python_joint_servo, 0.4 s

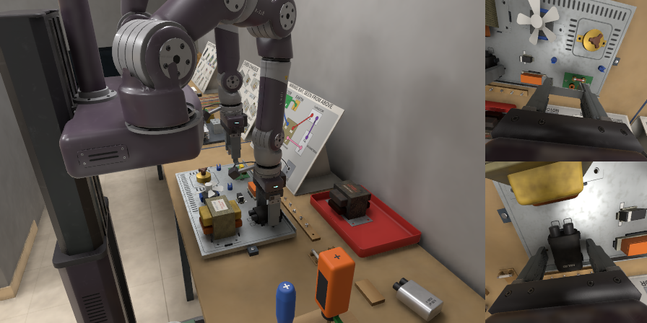R joints -28 58 35 95 -1 -8 30, 314 -52 22, 0 0 -100, 1 100 0, 75. L joints -4 9 77 92 2 1 2, 289 173 116, 0 0 -100, 1 100 0, 56. Torso joints 894. Base. Camera 15 -768 568, 28 85 -45, 95 -32 -3
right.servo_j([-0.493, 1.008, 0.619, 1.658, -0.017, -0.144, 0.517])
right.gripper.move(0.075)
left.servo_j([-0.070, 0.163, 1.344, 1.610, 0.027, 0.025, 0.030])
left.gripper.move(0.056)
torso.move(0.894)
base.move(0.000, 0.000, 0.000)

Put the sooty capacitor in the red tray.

right.servo_j([-0.490, 1.010, 0.618, 1.655, -0.019, -0.141, 0.517])
right.gripper.move(0.030)
left.servo_j([-0.071, 0.161, 1.345, 1.607, 0.033, 0.028, 0.024])
left.gripper.move(0.047)
